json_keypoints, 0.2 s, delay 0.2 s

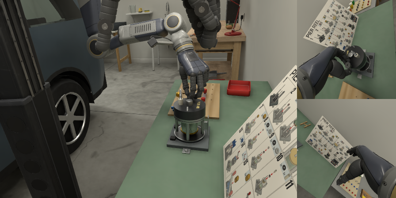R 369 -394 1247, 0 0 -100, 100 0 0, 96, tips 15 -12 123, 21 106 124, 4 106 125, -13 107 122, -28 104 102. L 450 16 994, 0 0 -100, -46 89 0, 21, tips 15 -27 124, 24 -62 125, 6 -62 125, -10 -41 66, -21 -39 60. Base. Camera 389 -649 1288, -11 90 -42, 99 8 -8
{"right": {"points": [369.3, -393.9, 1367.5, 310.9, -393.5, 1247.7, 426.9, -393.5, 1247.3], "thumb": [14.9, -12.0, 123.1], "index": [21.1, 105.6, 124.2], "middle": [3.9, 106.3, 125.3], "ring": [-12.6, 106.7, 121.6], "little": [-28.2, 104.3, 102.2]}, "left": {"points": [449.6, 15.8, 1113.9, 440.4, 33.6, 993.9, 459.2, -2.4, 993.9], "thumb": [15.0, -26.6, 124.2], "index": [24.0, -62.0, 125.3], "middle": [6.3, -62.5, 125.4], "ring": [-9.7, -40.5, 65.7], "little": [-21.1, -39.0, 59.7]}, "base": [0.0, 0.0, 0.000]}

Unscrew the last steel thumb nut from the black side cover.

{"right": {"points": [369.0, -393.5, 1367.8, 310.6, -393.2, 1248.0, 426.6, -393.1, 1247.6]}, "left": {"points": [449.5, 16.7, 1114.0, 443.1, 26.5, 994.0, 456.0, 6.9, 994.0], "thumb": [16.1, -36.9, 122.2], "index": [23.4, -58.3, 124.4], "middle": [6.4, -55.8, 123.5], "ring": [-9.6, -40.5, 61.9], "little": [-20.1, -39.0, 56.3]}}
